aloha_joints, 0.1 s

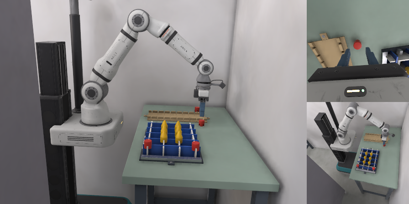R joints 1 28 101 0 51 3, 592 -9 69, 0 0 -100, -7 -100 0, 44. Torso joints 437. Camera 423 -1237 458, -6 96 -27, 100 6 2
[0.018, 0.482, 1.763, 0.000, 0.894, 0.054, 0.40, 0.437]

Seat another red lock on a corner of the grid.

[0.019, 0.492, 1.765, 0.001, 0.883, 0.053, 0.40, 0.437]
